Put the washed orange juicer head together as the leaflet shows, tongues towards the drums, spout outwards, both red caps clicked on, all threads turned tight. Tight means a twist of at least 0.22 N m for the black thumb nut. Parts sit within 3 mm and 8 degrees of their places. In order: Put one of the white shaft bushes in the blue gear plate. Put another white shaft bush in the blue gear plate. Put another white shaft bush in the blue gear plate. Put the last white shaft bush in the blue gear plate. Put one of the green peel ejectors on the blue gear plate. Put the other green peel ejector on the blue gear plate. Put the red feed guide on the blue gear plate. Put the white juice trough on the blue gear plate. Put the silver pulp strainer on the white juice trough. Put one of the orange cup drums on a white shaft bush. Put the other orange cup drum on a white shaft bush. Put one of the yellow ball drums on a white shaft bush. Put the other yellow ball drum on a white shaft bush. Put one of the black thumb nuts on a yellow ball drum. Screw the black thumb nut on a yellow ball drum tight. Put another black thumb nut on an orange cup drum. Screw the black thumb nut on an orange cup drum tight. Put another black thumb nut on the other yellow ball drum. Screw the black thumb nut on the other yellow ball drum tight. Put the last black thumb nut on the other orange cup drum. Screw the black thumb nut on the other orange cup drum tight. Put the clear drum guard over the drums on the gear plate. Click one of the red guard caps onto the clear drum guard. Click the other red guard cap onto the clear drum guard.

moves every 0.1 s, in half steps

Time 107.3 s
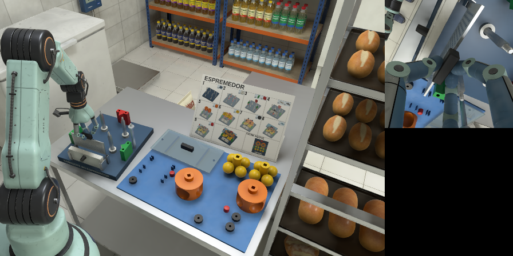C541 R392717486499600498539503592008t500483646i506507642m495507642e399592426

R500514500
R500518500
R500522500
R500532500
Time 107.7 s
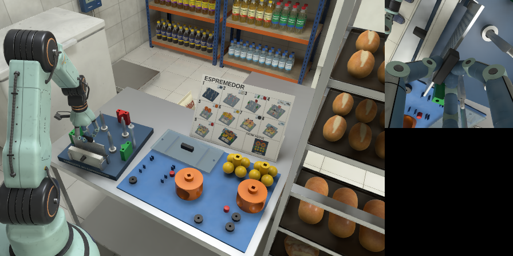C541 R391722485499600498539503592008t500483646i506507642m495507642e399594429

R500540500t500521488i489485489m512484488
R500536500t500517491i494488493m507486492
R500526500t500514493i497490496m504488495
R500514500t500513494i500491498m501490497
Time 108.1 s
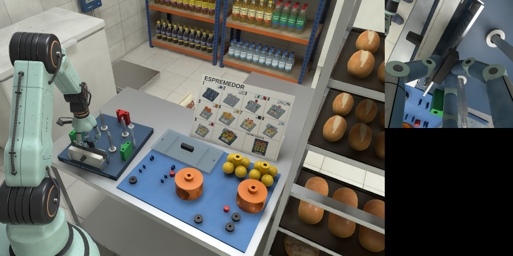C541 R391729485499600498539503592008t500482646i507507642m494507643e399597433

Rt500512495i501493499m500491498
Rt500511494i502494499m499492498
Rt500511495i502495500m498493499
R500502500498500500500t500508496i502497500m499497499
Rt500503499i501499500m500498500
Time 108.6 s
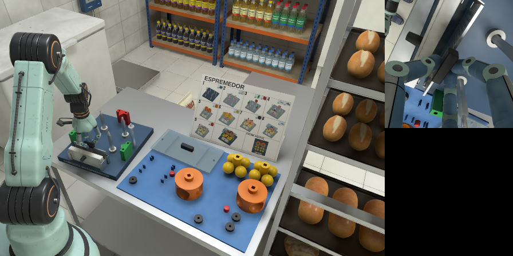C541 R391729485499600497539503592010t500481646i508507643m493507643e399598434

Rt500499500i501500500m499500500
Rt500497500i503501500m497501500
Rt500495500i504502500m495502500
R500500500t500495500i509504502m489504502
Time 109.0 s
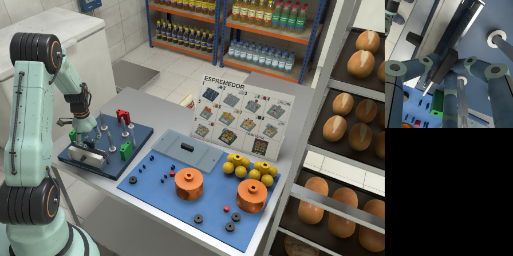C541 R391729485499600497539503592015t500478646i510508643m491508643e399598434

Rt500497500i509504503m489504503
Rt500499500i507503503m492503503
R500496500t500501500i505501502m495502502
R502476498
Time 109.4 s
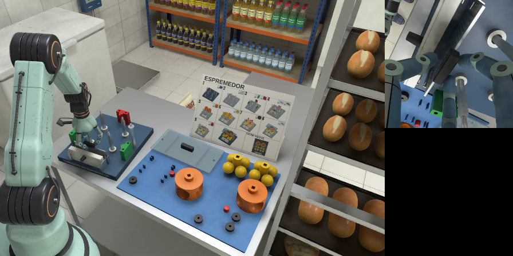C541 R391729485499600497539503592031t500475647i519512646m481512646e399598434

R507456497t500495500i507504501m493503501
R526450490502502500500t500490500i509505500m491505500
R548454482i508505500m492504500
R571460474500502500500
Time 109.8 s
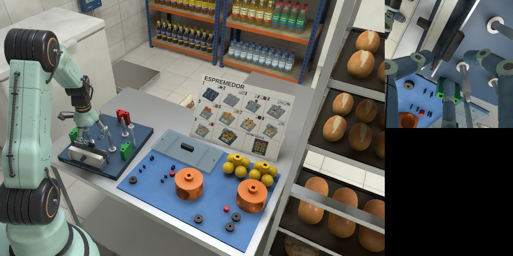C541 R397719483498600498540502592048t500467647i527516646m473516646e401592426

R589468467t500499500
R596478464
R598486464500502498500
R599490464
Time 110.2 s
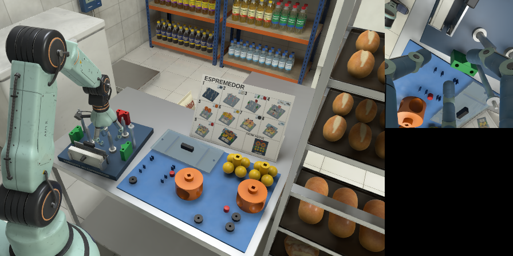C541 R417713476498600498541502591052t500466647i529517646m471517646e409587418

R600494462
R598496462
R600500462
R599502464
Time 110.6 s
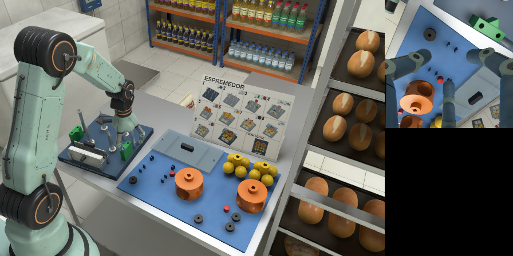C541 R439712467498600499541502591052t500466647i529517646m471517646e416586413

R599504464500502498500
R598506464
R598508464
R598512464
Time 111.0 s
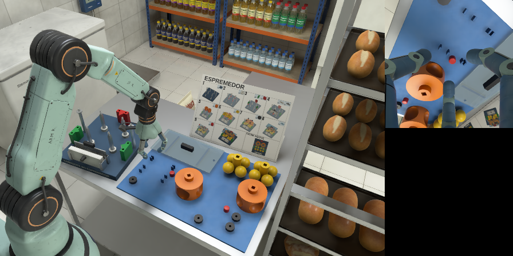C541 R461713459498600499542502591052t500466647i529517646m471517646e425588412

R599514464
R598516464500502498500
R595520466
R587526466
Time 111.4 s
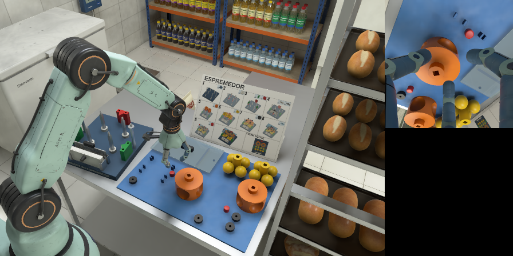C541 R483717451498600500542501591052t500466647i529517646m471517646e436593412

R576530470
R552530483501502496500
R530528489
R513516496
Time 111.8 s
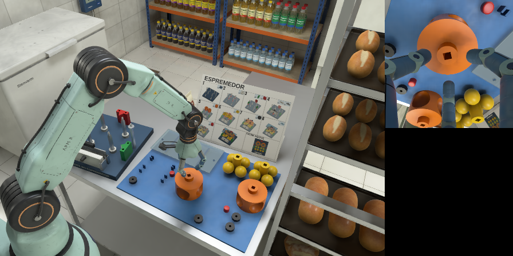C541 R495723447499600500543500590052t500466647i529517646m471517646e445599412

R502506498
hold
hold
R500522502
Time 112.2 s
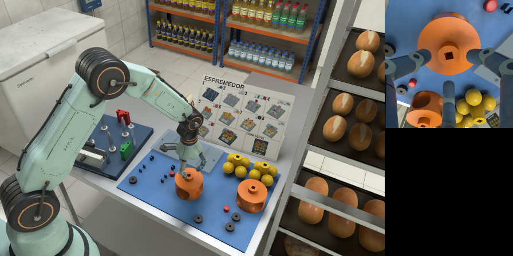C541 R495724446500600500543500590052t500466647i529517646m471517646e445599412

R500544502t500501500
R500546502t500507498i492495498m508495498
R500536500t500503500i497498500m503499500
R498522498t500509498i489494497m511494497
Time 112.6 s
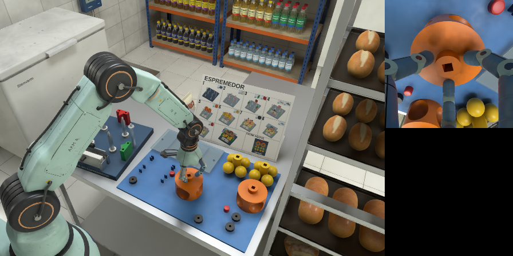C541 R495733447500600500543500590042t500470646i525514646m475514646e449604415

Rt500499501i501501501m499501501
hold
Rt500502501i499499501m497502501
Ri497498501
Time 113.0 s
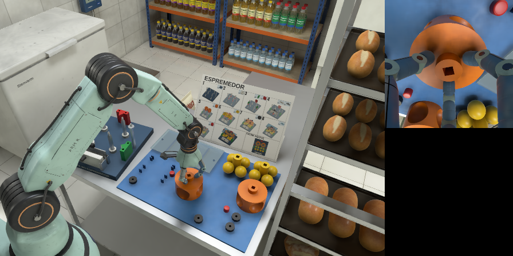C541 R495734447500600500543500590041t500471646i524514646m475515646e449605415

Rt500505500
Rt500502500i499499500
Rt500507497i492495496m509495497
Rt500515493i481489490m520488491
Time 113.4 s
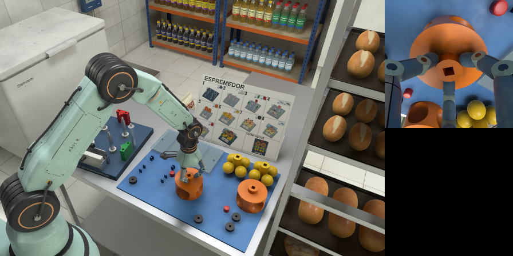C541 R495734447500600500543500590032t500477646i520512646m478513645e449605415

Rt500514494i483490491m517490492
Rt500514494i482489491m516490492
Rt500515493i481489489m517490491
hold
Ri482489490
R500494502
R497472504500504500500
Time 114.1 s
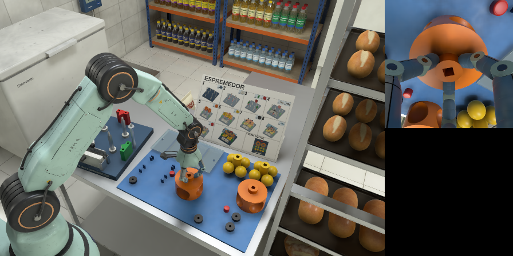C541 R495734447500600500543500590030t500477645i519511645m479512645e449604415

R493446507500508500500
R481426519500514500500
R464416534500518500500t500516493i481488489m519489490
R451416548500518500500t500518492i478486487m522487488
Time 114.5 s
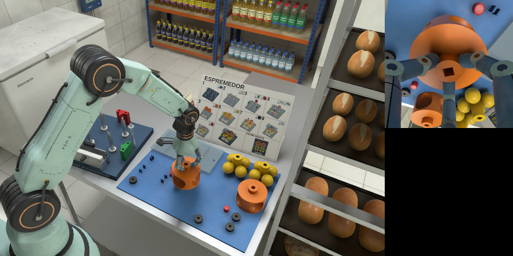C541 R491719451500600500552500585030t500477645i519511645m479512645e441597413

R444424555500516502500t500521490i476485485m524485486
R437432560500514502500t500522489i474484483m525485484
R435440562500514500500
R432444565500514500500
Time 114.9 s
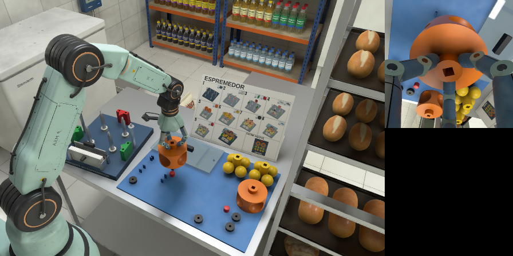C541 R478704464500600500562500579029t500478645i519510645m480512645e430590412

R429448569500514502500
R429452571500514502500
R429458569502512500500
R427462573502512500500
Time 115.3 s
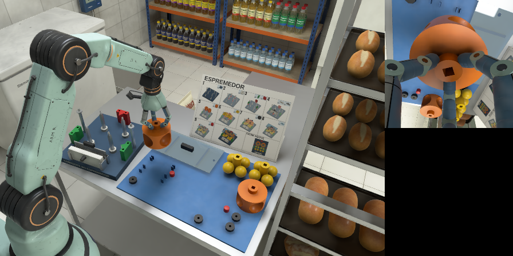C541 R462694479500600499570500572029t500478645i519510645m480513645e422589414

R427466573500512502500
R427470573500514502500m524484485
R425474572502514500500
R422480576502514500500
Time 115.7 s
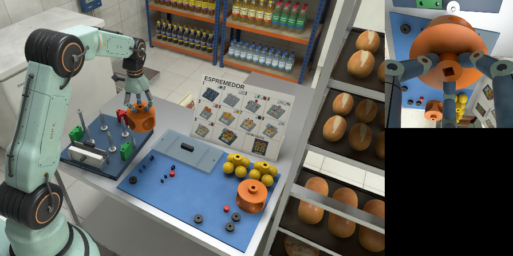C541 R445687496500600499577500564029t500477645i519510645m480512645e417591421

R424486574502516502500
R422498576500518502500
R424510574500518500500
R437530562502520500500
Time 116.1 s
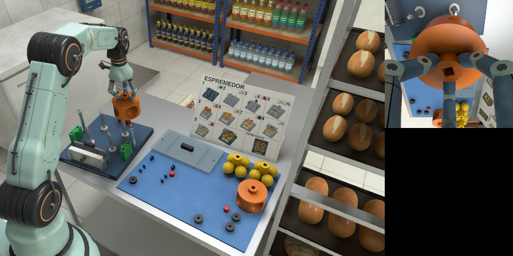C541 R428686512500600499584500554029t500477645i519510645m480512645e412598431

R451546546502520500500i474485483m524483484
R471550527502516500500
R490542510502510500500
R498524502
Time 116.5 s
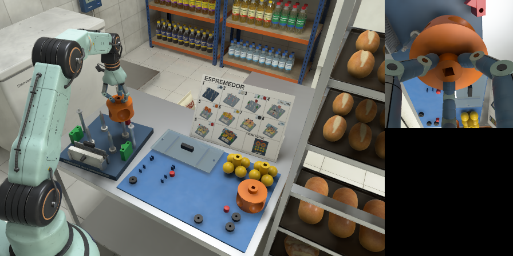C541 R421697519500600499590500543029t500477645i519510645m480512645e409604438

R500506498
hold
hold
R502504500500504502500
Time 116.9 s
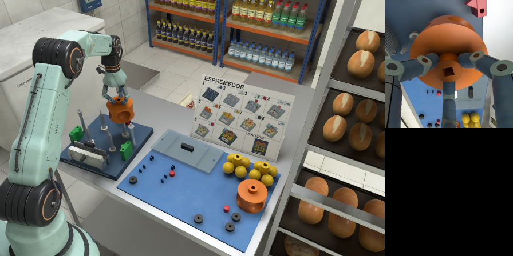C541 R421698519500600500590500543029t500477645i519510645m480512645e410604438

R502510500500508502500
R500514500
R500516500500502500500
R500516500
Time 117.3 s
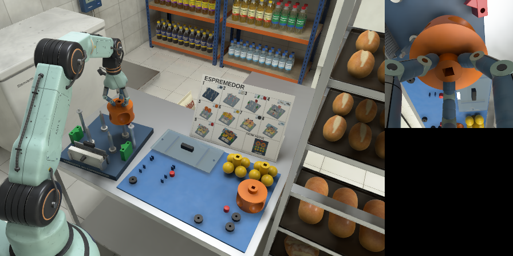C541 R421701519499600499592501539029t500477645i519510645m480512645e410605440

R500518500
R500516500
R500516498
R500522498
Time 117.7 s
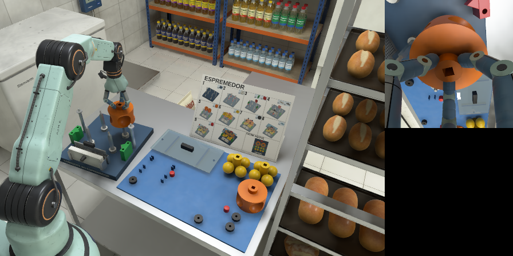C541 R421705519499600500592501539029t500477645i519510645m480512645e410607441

R500530500i474486484m524482484
R500542500
R500554500
R500558500
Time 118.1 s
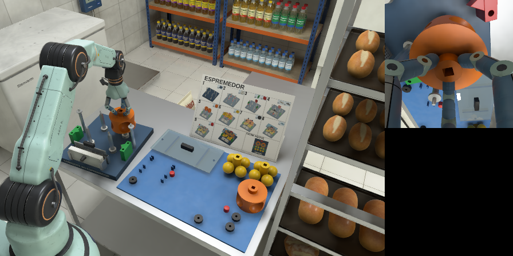C541 R421714519499600499592501539029t500477645i519511645m479512645e411610443

R500556500t500521490i476485485m523483485
R500546500t500519491i478486487m521484487
R500532500t500518492i480487489m520485488
R500516498t500517492i481488489m519486489
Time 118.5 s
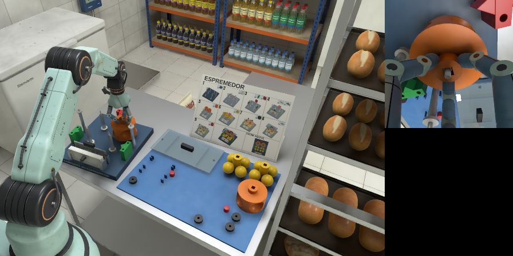C541 R421725519499600499592501539030t500477646i519510645m479511645e411615447

Rm518486489
Rt500516493i482489490m517487490
Ri483489491
R500500500t500512495i487492493m513490493
Rt500504498i495497498m505496498
Rt500499500i501501500m499500500
Rt500497500i502502500m497501500
Rt500497500i503502500m497502500
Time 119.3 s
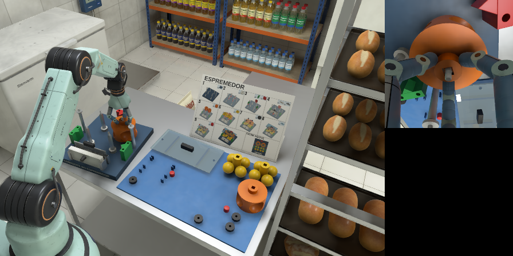C541 R421725519499600500592501539034t500474646i521512646m478512645e411615447

hold
Rt500498500i503501500
Rt500498500i503502500m499501500
R500496502t500498500m499501501
R500474502i502502501
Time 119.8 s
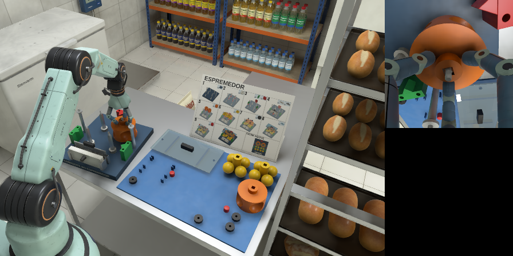C541 R421725519499600500592501539041t500471646i525514646m475514645e411615447

R502450498t500495501i505503501m496503502
R514438488m496502501
R532436479
R555446465t500499500m498501500
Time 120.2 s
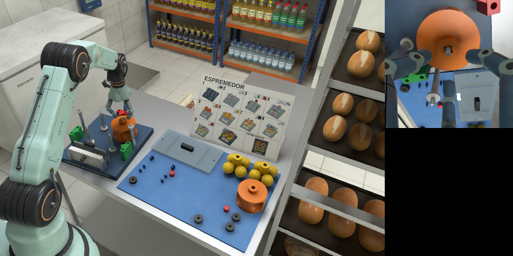C541 R424713517499600500592501539051t500466647i529517647m471516647e412608442

R576458450
R584470446
R589478442
R591486441
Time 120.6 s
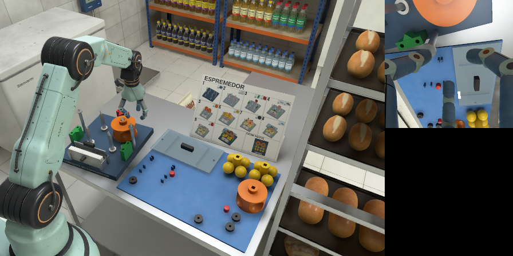C541 R442705505499600500592501539052t500466647i529517647m471517647e419601433

R591492441
R591496443
R591498441
R593502441
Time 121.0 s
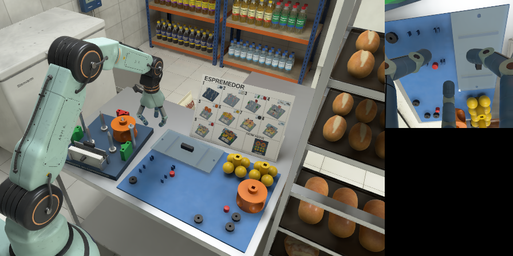C541 R463704492499600500592501539052t500466647i529517647m470517647e427598426

R591504443
R591504441
R589506440
R591508441
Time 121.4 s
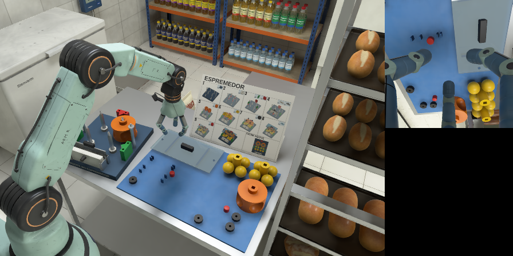C541 R483705479499600500592501539052t500466647i529517647m470517647e435599421

R591510441
R593512443
R591514443
R591514441
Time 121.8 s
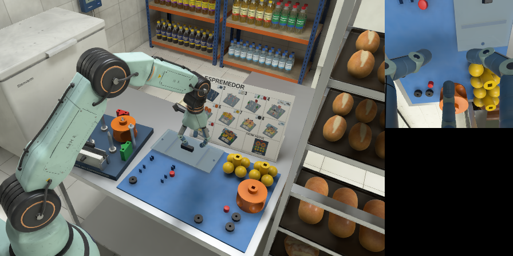C541 R503708466498600500592501539052t500466647i529517647m470517647e445603417

R591514441
R591516443
R589518442
R589520442
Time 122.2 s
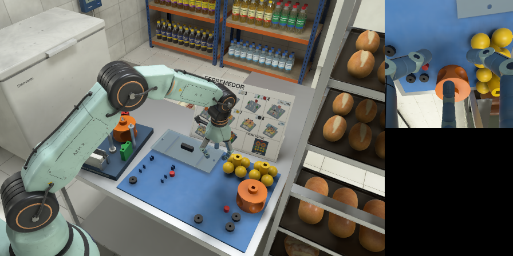C541 R523711453498600500592502539052t500466647i529517647m470517647e457610413

R589524440
R589526442
R589528444500500498500
R582530447
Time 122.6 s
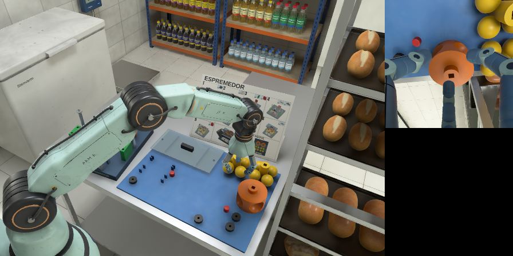C541 R543717440498600500592502539052t500466647i529517647m470517647e469623408

R571532453
R550532468
R529530483
R514518492
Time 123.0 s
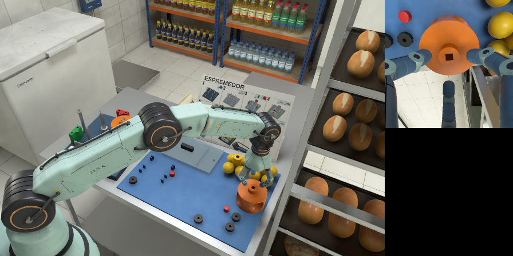C541 R555724433499600500592501539052t500466647i529517647m470517647e477636405

hold
hold
hold
R500522502
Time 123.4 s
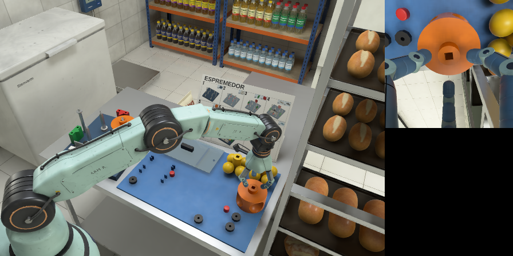C541 R555724433499600500592501539052t500466647i529517647m470517647e477636405

R500544502t500501500i499500500m501500500
R500548500t500507498i492495497m509495497
R500538500t500503500i497498500m503498500
R500520500t500508498i490494497m510494497
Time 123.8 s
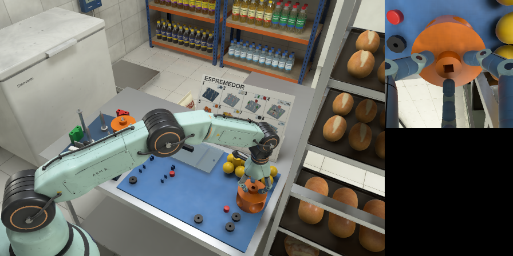C541 R555733433499600500592501539042t500471646i525514645m475514645e479641405

R500506500t500499501i502501501m499501501
Rm497502501
Rt500502501i499500502m497502501
Ri497499501
